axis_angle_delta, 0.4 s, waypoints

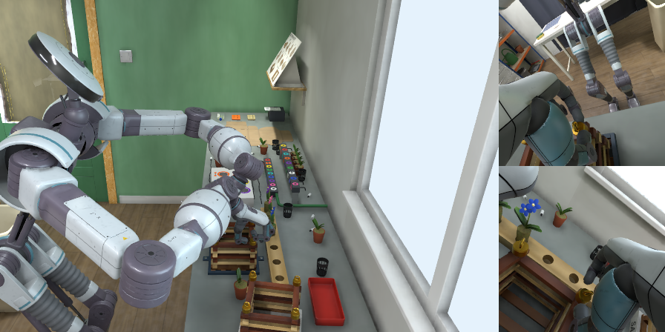R 697 -70 119, 0 0 -100, 99 12 0, 22, tips 24 29 133, 25 88 135, 9 54 92. L 566 60 118, 1 -1 -100, 94 34 0, 7, tips 29 -38 133, 29 -76 136, 9 -56 79. Base. Camera 602 -1278 976, 5 91 -42, 100 -4 3

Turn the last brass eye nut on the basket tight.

right position: 0.0 0.0 0.7; gripper: 4.5; thumb: -0.3 -1.7 2.0; index: -0.4 1.4 1.8; middle: 0.0 0.0 0.0
left position: 0.0 -0.1 1.2; rotation: 0.59 -0.16 -0.79 0.1; gripper: 1.3; thumb: 0.0 0.5 0.0; index: 0.0 -0.4 -0.1; middle: 0.0 0.1 0.0
base: 0.0 0.0 0.0
